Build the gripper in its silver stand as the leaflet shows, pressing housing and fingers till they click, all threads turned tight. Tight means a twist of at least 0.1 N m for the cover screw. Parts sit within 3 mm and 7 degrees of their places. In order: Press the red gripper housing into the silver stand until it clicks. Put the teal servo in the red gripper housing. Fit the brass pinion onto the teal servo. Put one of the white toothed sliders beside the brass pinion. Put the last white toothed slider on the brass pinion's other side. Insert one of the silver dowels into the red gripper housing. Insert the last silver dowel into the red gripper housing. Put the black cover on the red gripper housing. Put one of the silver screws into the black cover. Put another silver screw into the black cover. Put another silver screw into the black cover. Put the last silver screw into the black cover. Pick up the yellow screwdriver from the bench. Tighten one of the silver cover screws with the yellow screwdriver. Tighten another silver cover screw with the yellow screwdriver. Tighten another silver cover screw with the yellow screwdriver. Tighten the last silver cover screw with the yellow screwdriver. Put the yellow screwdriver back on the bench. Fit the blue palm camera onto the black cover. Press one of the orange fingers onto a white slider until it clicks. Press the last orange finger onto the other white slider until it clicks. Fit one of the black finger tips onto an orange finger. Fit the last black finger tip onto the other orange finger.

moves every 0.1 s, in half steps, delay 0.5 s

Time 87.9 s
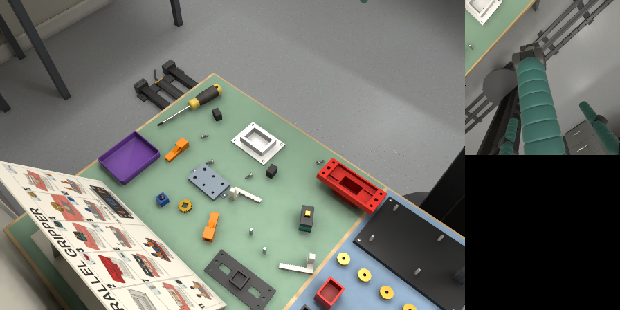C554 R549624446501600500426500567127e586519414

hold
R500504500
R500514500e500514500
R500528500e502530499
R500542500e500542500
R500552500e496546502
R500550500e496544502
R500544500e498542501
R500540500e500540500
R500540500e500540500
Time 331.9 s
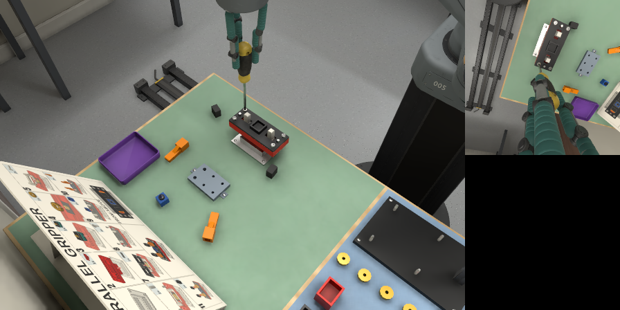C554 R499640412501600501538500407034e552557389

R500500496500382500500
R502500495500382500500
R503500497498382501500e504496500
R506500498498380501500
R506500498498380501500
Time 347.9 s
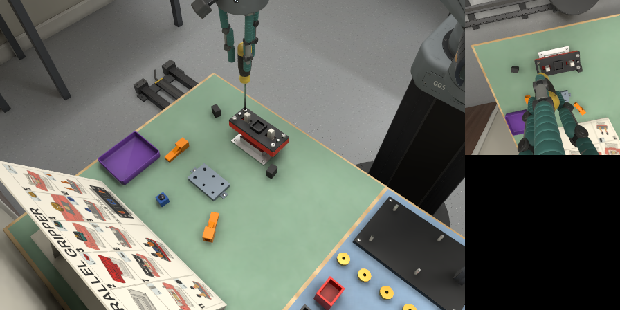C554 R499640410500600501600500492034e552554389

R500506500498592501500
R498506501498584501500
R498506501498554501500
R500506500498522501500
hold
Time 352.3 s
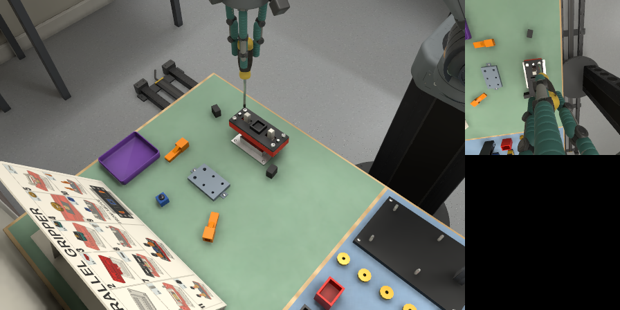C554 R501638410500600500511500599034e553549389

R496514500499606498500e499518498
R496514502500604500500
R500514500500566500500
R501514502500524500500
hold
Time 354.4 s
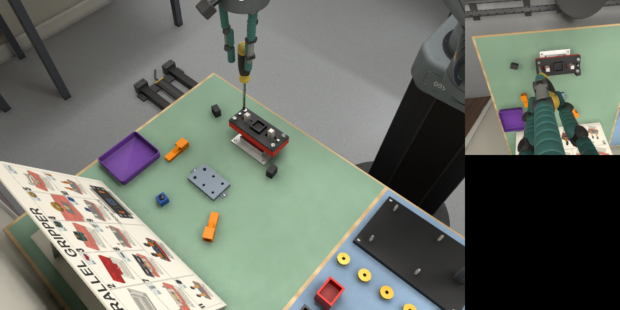C554 R499640410499600501599501486034e553553389

hold
R498498501498494496500
R496488502498480496500
R495484504500446500500
R497490503501412502500
R498496505500394500500
R495498509500392500500
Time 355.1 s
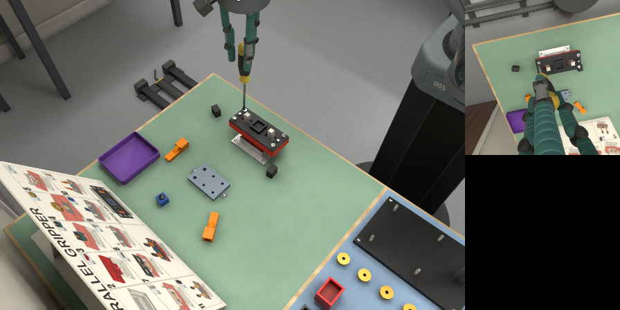C554 R500640411499600501598501481034e553553389

R494498511500390500500e494502507
R496498510500390500500e494500507
R499498507500392500500e493492509
R499498507500398500500
R498498505500436500500
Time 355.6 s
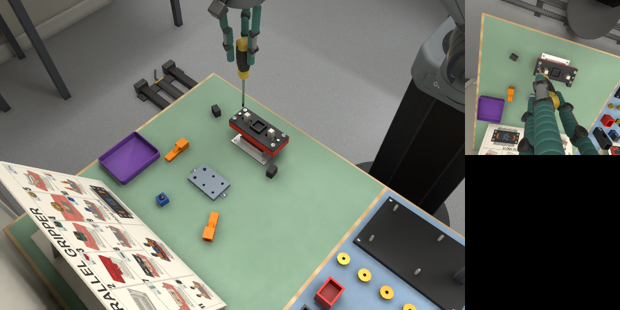C554 R499637411500600501593500538034e552552390

hold
R502500499500496500500
hold
hold
R500500500
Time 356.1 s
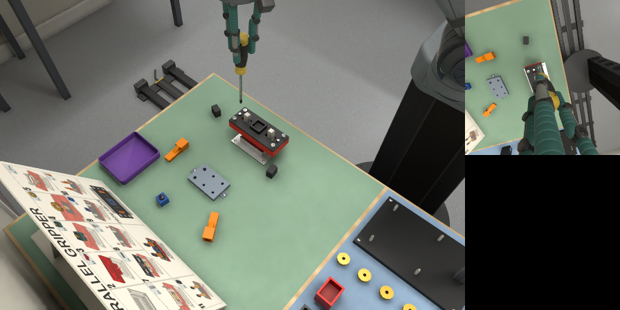C554 R498637414500600500518500598034e550550392

hold
hold
hold
hold
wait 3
R506500493500502500500
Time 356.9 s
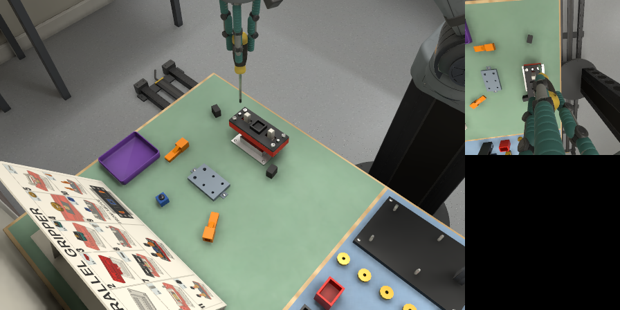C554 R498637414500600500508500600034e550550392

R511502485
R513502479500502500500
R514502481500504500500
R508508488
R503514497500504500500
R500518500
R500516500500508500500
R499512498500544500500
R497512499499586498500
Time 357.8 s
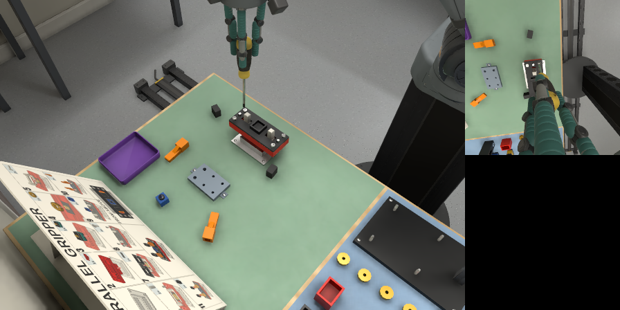C554 R500637410500600500510500599034e553549390

R496512500499608498500
R498512501499604498500e497516499
R500512500499566498500e499514498
Re498508501
R501512497499504498500
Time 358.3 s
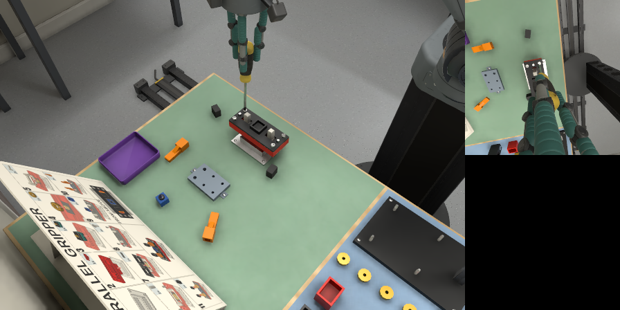C554 R501640410499600501525500597034e553550389

hold
hold
hold
hold
hold
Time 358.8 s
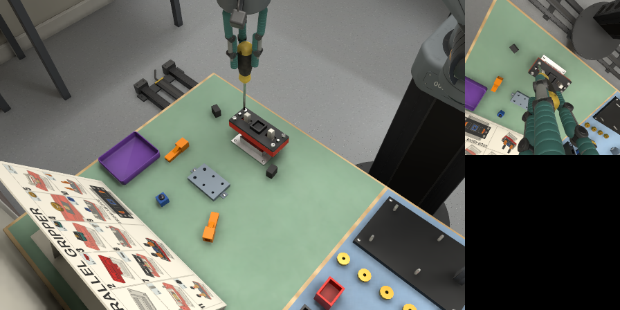C554 R500640410499600501580500559034e553552389

R500512500499546498500
R500512500499592498500
R500512500497610499500
R500512500497604499500
R501512497498566496500
R501512497498524496500
hold
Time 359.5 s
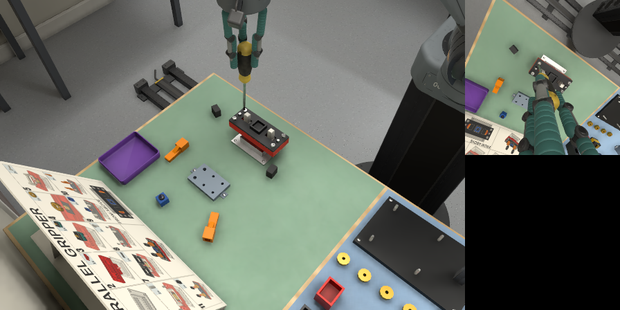C554 R500640410500600501587500549034e553552389

hold
hold
hold
hold
R500498500497494499500
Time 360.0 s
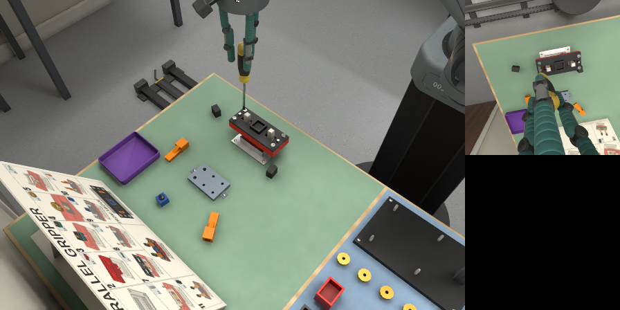C554 R499640411500600502598501482034e552553389

R499486503497482499500
R496484506499446498500
R498490505500412500500
R496496506500394500500
R495496509500392500500
R496498510500392500500e494500507
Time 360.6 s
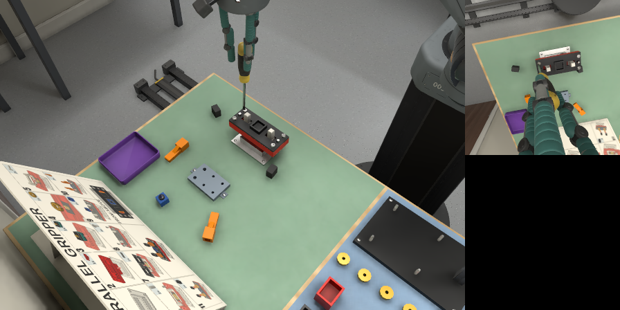C554 R499640410500600501599500484034e553553389

R496498510498392501500
R497498508500390500500
R499498507501398502500
R499498503500436500500
R500500500500476500500
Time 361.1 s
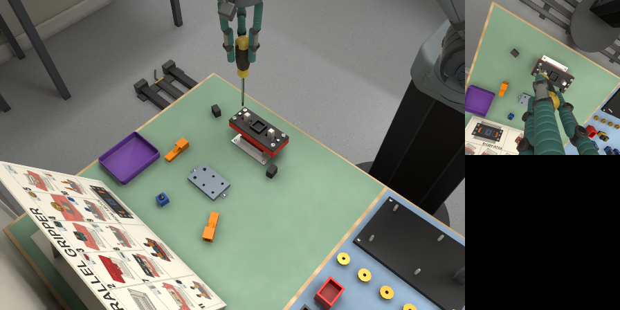C554 R498637412501600501583499556034e551551391

hold
R500500500
hold
hold
hold
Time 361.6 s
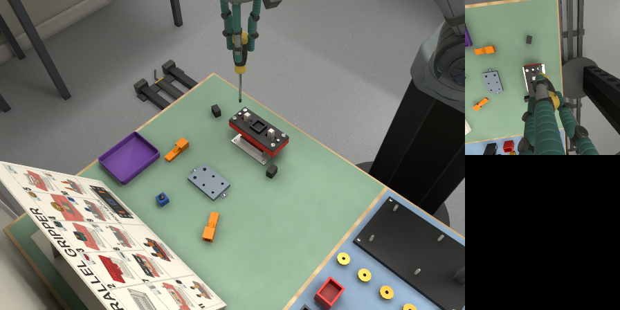C554 R498637414500600500510500600034e551550392

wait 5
R507500495500502500500
R512502488500504500500
R515502485500504500500
R515504485500504500500
R509508492500504500500
R503514497499504498500
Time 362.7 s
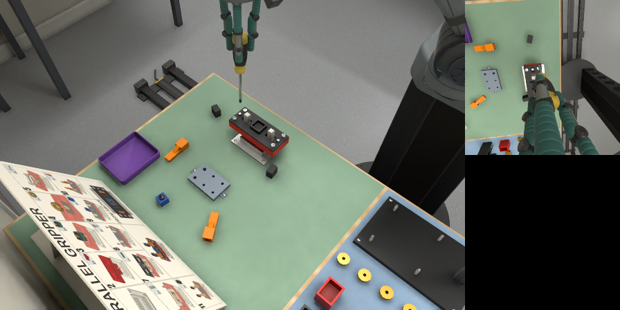C554 R498637414500600500508500600034e550550392

R498518501
R498518501500508500500
R499512498500546500500
R497512499500586500500
R496512500500606500500
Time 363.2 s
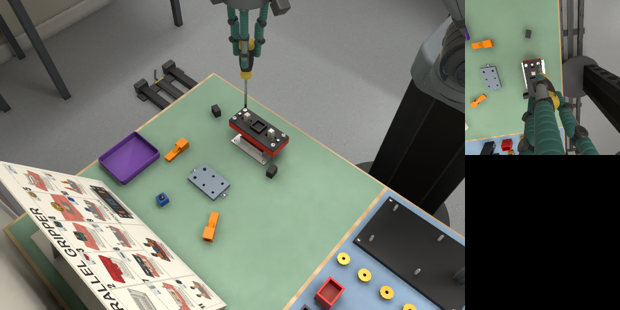C554 R501638411500600500512500599034e554549390

R498512501500604500500
R498512501500566500500
R498512501502524499500
hold
hold
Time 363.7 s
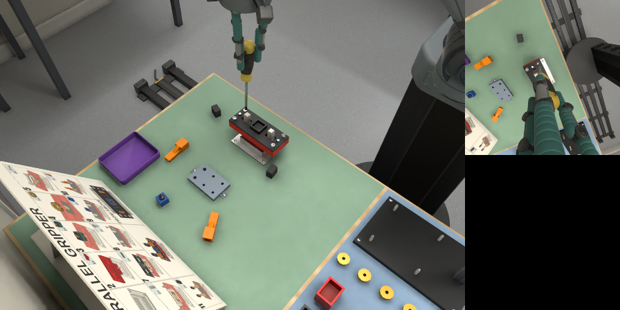C554 R501640411501600500552500586034e552550390

R501512502
hold
hold
R499512503502546499500
R499512503502592499500e504518494
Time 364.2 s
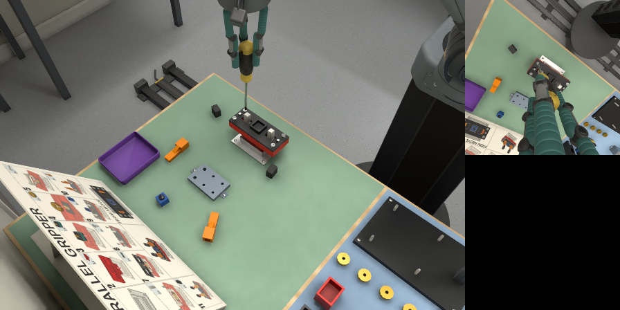C554 R500640411501600500581500559034e552551390

R499512503502610499500e502520495
R499512503502604499500e501510497
R499512503502566499500e501508497
Re499506498
R501512502502504499500
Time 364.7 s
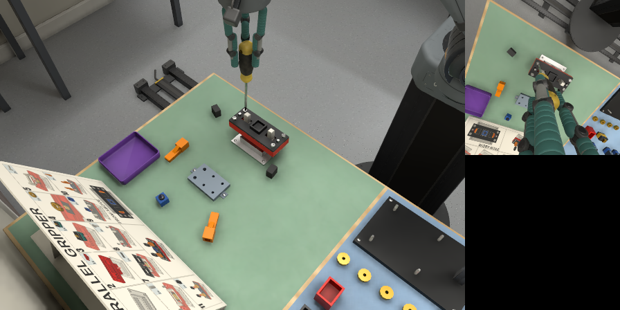C554 R500640411500600500592500540034e552551390

hold
hold
hold
hold
R500498500502494499500
